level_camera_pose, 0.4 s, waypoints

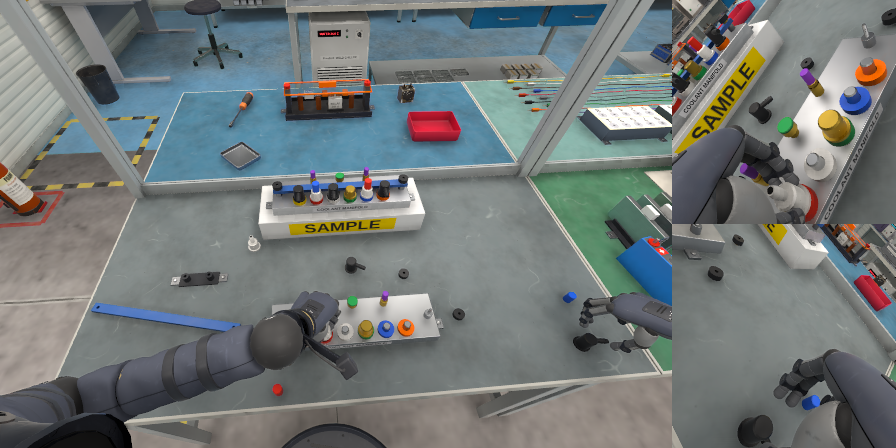R 537 623 222, 0 100 0, -53 0 85, 42, tips 15 18 124, 24 76 125, 7 76 125, -10 40 66, -21 39 60. L -24 636 234, 0 100 0, -43 0 -90, 17, tips 15 -29 124, 24 -60 125, 6 -60 124, -10 -43 55, -22 -42 51. Base. Camera 694, 0 78 63, 100 0 0
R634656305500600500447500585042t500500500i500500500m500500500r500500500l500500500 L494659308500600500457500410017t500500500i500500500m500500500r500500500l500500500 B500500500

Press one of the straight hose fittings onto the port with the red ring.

R634656305500600500447500585043 L494664308500600500457500410001t504466486i497514495m499513495l501501501
